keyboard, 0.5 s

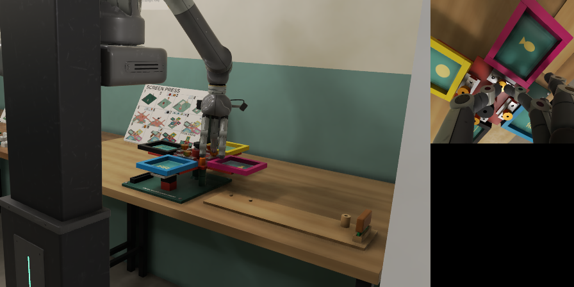R 13 329 1396, 0 100 0, -7 0 -100, 3, tips 0 -13 174, 30 94 176, 0 13 177, -30 95 176. Base. Camera 1267, 1 22 97, 100 -5 0

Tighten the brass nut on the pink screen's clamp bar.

> a2 w2 e59 x3 thumb 0 -7 3 index 0 13 -7 middle 0 9 3 ring 0 13 -7
